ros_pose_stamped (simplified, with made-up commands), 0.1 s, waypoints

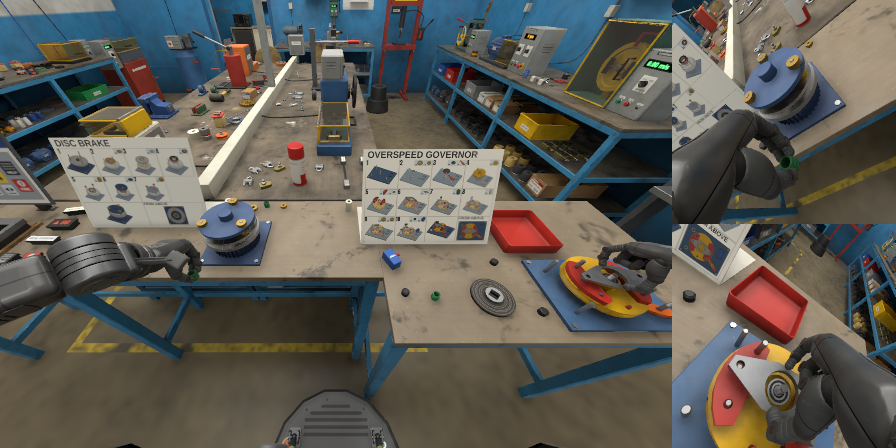R 376 -698 92, -1 6 -100, 100 1 -1, 35, tips 16 13 115, 15 81 118, 6 45 63, -11 43 56, -22 42 51. L 368 345 116, 1 0 -100, -100 -6 -1, 13, tips 15 -33 124, 23 -61 125, 7 -61 125, -10 -43 56, -22 -42 51. Base. Head 0 45. Camera 71 -2 581, 71 0 -71, 0 -100 0
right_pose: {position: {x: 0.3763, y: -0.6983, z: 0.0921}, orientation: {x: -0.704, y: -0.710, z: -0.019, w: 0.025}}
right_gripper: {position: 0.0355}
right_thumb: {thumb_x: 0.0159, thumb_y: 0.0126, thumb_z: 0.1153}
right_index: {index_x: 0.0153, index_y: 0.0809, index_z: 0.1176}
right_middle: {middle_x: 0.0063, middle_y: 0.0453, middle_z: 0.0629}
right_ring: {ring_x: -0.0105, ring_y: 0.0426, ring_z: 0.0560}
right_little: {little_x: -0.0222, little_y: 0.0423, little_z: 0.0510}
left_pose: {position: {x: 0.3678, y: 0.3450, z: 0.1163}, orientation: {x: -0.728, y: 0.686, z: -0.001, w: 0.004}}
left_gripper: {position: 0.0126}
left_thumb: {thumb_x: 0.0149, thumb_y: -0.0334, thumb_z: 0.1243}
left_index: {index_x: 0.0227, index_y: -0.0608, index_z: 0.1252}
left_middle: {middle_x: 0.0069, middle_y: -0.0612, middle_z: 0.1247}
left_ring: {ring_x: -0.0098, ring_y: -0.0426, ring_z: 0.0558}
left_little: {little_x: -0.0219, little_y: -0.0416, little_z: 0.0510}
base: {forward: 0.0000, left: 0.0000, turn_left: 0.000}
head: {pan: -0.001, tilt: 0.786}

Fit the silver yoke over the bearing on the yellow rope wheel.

right_pose: {position: {x: 0.3760, y: -0.6978, z: 0.0828}, orientation: {x: -0.704, y: -0.709, z: -0.019, w: 0.025}}
right_gripper: {position: 0.0206}
right_thumb: {thumb_x: 0.0160, thumb_y: 0.0306, thumb_z: 0.1113}
right_index: {index_x: 0.0167, index_y: 0.0645, index_z: 0.1144}
right_middle: {middle_x: 0.0063, middle_y: 0.0445, middle_z: 0.0625}
right_ring: {ring_x: -0.0098, ring_y: 0.0421, ring_z: 0.0566}
right_little: {little_x: -0.0218, little_y: 0.0423, little_z: 0.0508}
left_pose: {position: {x: 0.3675, y: 0.3458, z: 0.1162}, orientation: {x: -0.728, y: 0.686, z: -0.002, w: -0.002}}
left_gripper: {position: 0.0002}
left_thumb: {thumb_x: 0.0161, thumb_y: -0.0456, thumb_z: 0.1199}
left_index: {index_x: 0.0220, index_y: -0.0544, index_z: 0.1229}
left_middle: {middle_x: 0.0067, middle_y: -0.0547, middle_z: 0.1218}
left_ring: {ring_x: -0.0107, ring_y: -0.0422, ring_z: 0.0559}
left_little: {little_x: -0.0212, little_y: -0.0406, little_z: 0.0523}
base: {forward: 0.0001, left: 0.0002, turn_left: 0.000}
head: {pan: -0.005, tilt: 0.786}
